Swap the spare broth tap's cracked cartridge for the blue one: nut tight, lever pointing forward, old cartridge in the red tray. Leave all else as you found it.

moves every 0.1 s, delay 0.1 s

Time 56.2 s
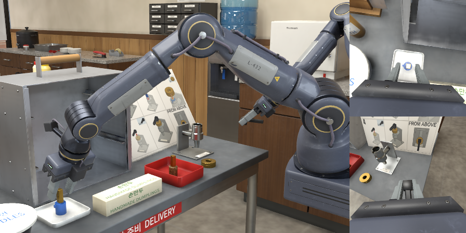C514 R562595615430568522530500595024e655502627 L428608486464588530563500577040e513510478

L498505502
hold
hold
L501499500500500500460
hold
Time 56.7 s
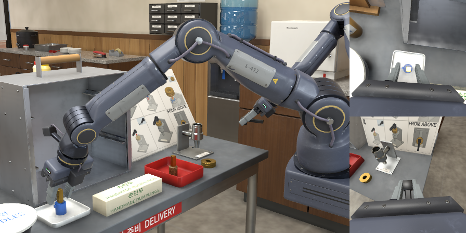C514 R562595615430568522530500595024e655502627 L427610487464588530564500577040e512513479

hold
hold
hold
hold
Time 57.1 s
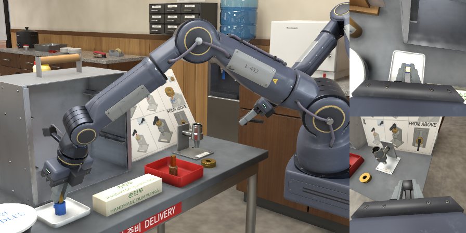C514 R562595615430568522530500595024e655502627 L427610487464589530564500577011e512513479

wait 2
L501487500501499501500
L503475501502497503500
L511468508505492507500
L520468516507487510500
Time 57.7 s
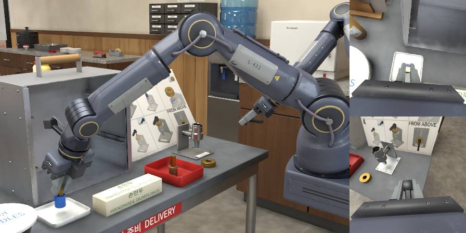C514 R562595615430568522530500595024e655502627 L428604487460587530561500579011e514509479

L529472524506486509500
L534478529504487507500
L536483532503487505500
L535486532502489504500
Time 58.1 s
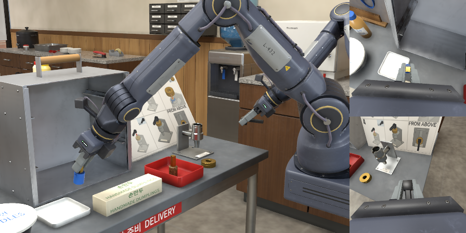C514 R562595615430568522530500595024e655502627 L440593498443578527543500590011e526492476

L528491527501492503500
L521494522501493502500
L521494524501493501500
L526493531501492502500
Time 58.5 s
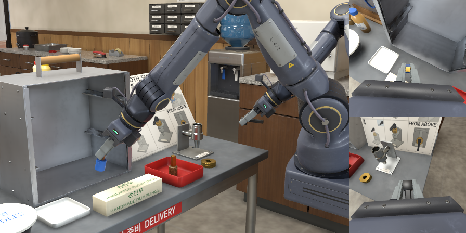C514 R562595615430568522530500595024e655502627 L452589509437575521531500595011e534486475

L530493535501491502500
L533492539500490501500
L532492540500490501500
L533493541500489501500
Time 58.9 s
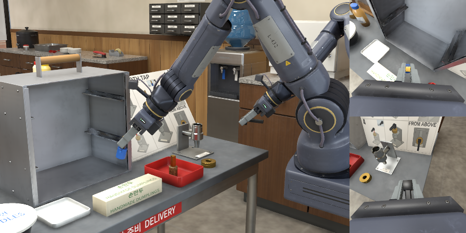C514 R562595615430568522530500595024e655502627 L465586525433574512518500598011e537482480

L531493540500489500500
L532494542500489499500
L531493543500489499500
L531493543500489499500
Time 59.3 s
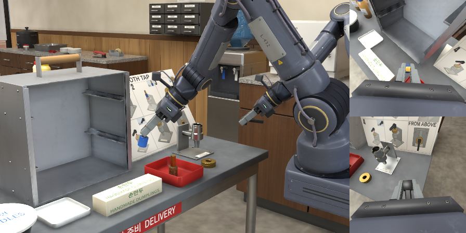C514 R562595615430568522530500595024e655502627 L478583543432574501501500600011e538482492

L531492542500489499500
L530492542500489498500
L530492542501488498500
L530492543501487497500
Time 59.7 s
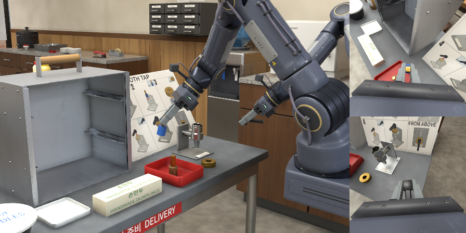C514 R562595615430568522530500595024e655502627 L492580561435575490484500599011e540485507

L530491542501486497500
L530491541501486497500
L530492541502484496500
L530493541503482494500
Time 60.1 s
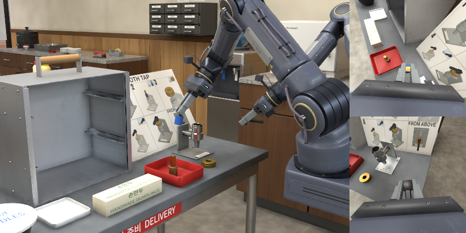C514 R562595615430568522530500595024e655502627 L505577580442579477463500593011e543491523

L530495538504479493500e507528538
L527498533505477492500
L519504522506478493500
L511509511506482494500
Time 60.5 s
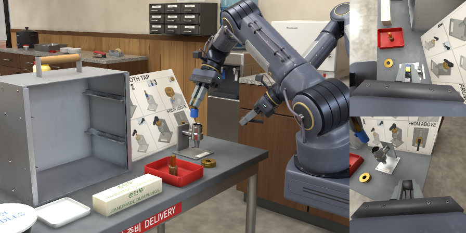C514 R562595615430568522530500595024e655502627 L518575596461586466435501576011e547502539

L504513503504490497500
L501515500501497499500
L500510499
hold
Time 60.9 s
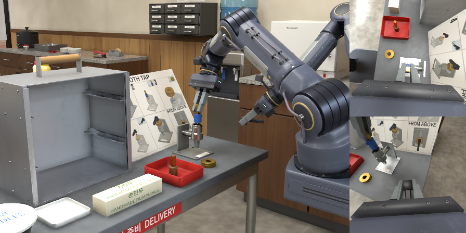C514 R562595615430568522530500595024e655502627 L520582598469588465426501567011e547507543

hold
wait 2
L499499498
hold
hold
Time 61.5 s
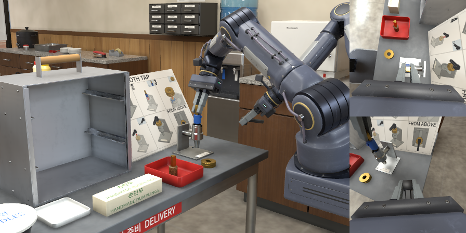C514 R562595615430568522530500595024e655502627 L519582598469588465426501567011e546508543

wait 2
L500500498
L500501498
L500503498
L500504499
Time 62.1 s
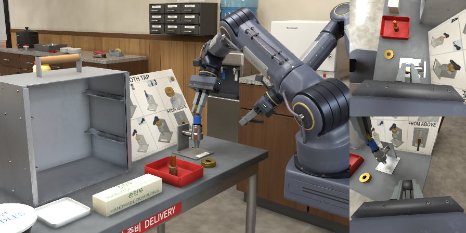C514 R562595615430568522530500595024e655502627 L519582598469588465426501567011e546508543

L500505499
L500505499
L500505498
L501504498
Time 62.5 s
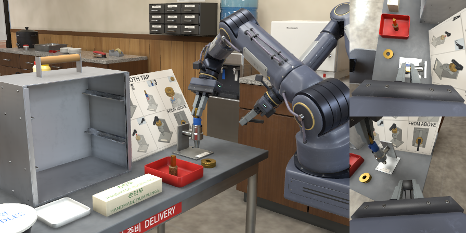C514 R562595615430568522530500595024e655502627 L519585598469589465426501567011e546509544

L500504498
L500505498
L500505498
L500505498
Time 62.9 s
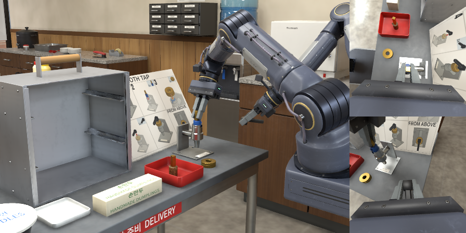C514 R562595615430568522530500595024e655502627 L519587598469589465426501567011e546509544

L500504498
L500505498
L500505498
L500505498
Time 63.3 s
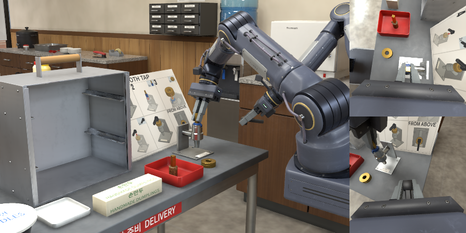C514 R562595615430568522530500595024e655502627 L519589598469589465426500567011e545510545

hold
L500502498500500500500
hold
hold
L500499499
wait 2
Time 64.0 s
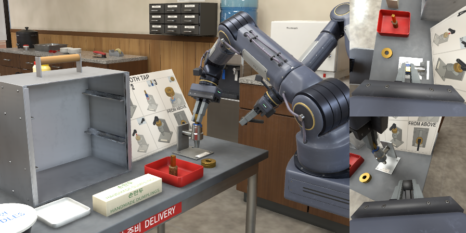C514 R562595615430568522530500595024e655502627 L519590598469588465426500567011e545511545

hold
L500499498500500500522
hold
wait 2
L500500499
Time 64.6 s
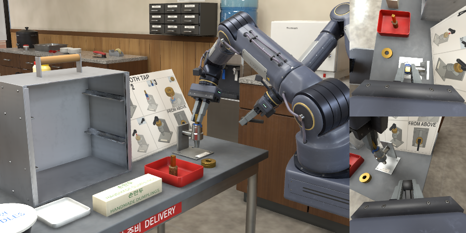C514 R562595615430568522530500595024e655502627 L519590598469588465426501567022e545510545

hold
L502495500
L504484503
L506477505502498500531
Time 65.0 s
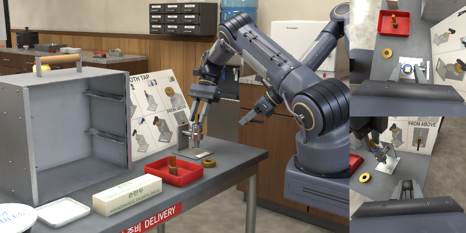C514 R562595615430568522530500595024e655502627 L519589598469588465426501567033e546510545

L507478502506492498500
L505483495510486496500
L503493484514480495500
L502504475516475495500
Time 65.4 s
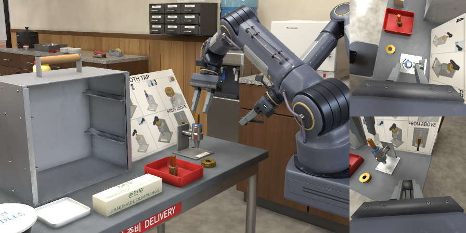C514 R562595615430568522530500595024e655502627 L522581599475592469419498558044e546506541

L504513469517472495500
L507521466516471496500
L510529465514472497500
L511536467511474497500
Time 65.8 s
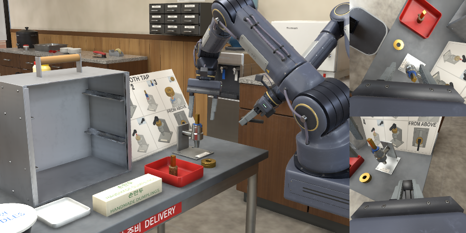C514 R562595615430568522530500595024e655502627 L523586587491599486402494521064e538495524

L511540468508476497500
L509538473506480497500
L507531482505484497500
L504521490503489497500
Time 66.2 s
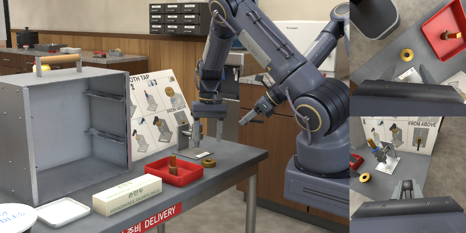C514 R562595615430568522530500595024e655502627 L527603573498600498401497484064e536492516

L502510495501495499500
L501502498500498500500
hold
hold
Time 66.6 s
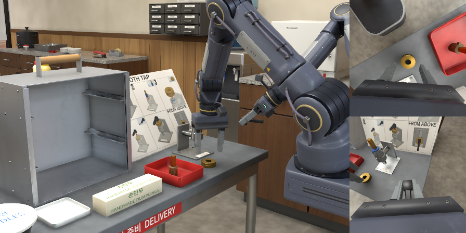C514 R562595615430568522530500595024e655502627 L529608571500600500404500474064e535493517

hold
L500509498
L500518498
L500520498
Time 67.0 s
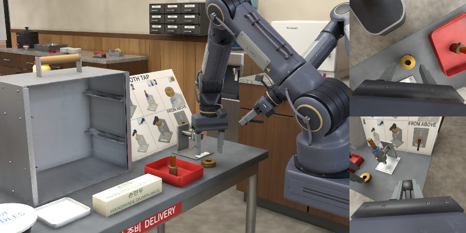C514 R562595615430568522530500595024e655502627 L528611571500600500404500474064e534494517

L500518499
L501515499
L501511499
L500506499
